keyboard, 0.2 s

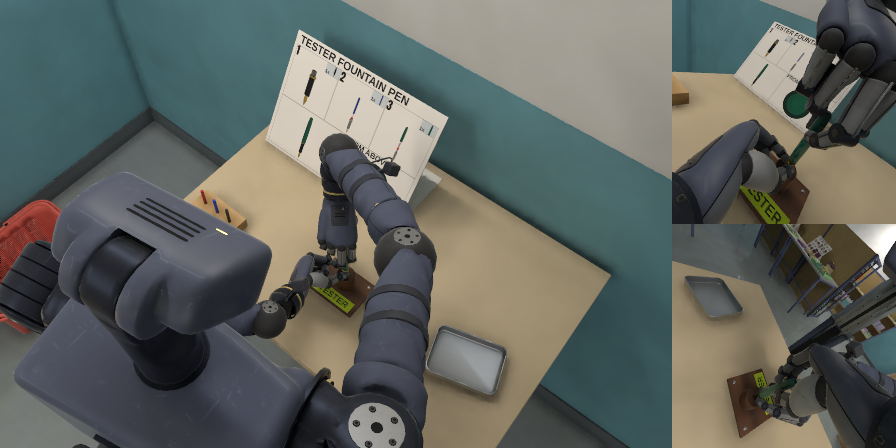R 17 1130 636, -2 100 0, 2 0 -100, 6, tips 16 38 123, 24 58 124, 6 60 124, -10 43 56, -22 41 51. L 9 1209 634, 84 50 23, 26 0 -97, 0, tips 15 -39 123, 16 -56 125, 7 -45 63, -10 -43 56, -22 -42 51. Base. Camera 1274, 0 85 53, 100 0 0

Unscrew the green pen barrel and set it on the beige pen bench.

R> e8 x1 thumb 2 -9 3 index 1 3 1 middle 1 4 2
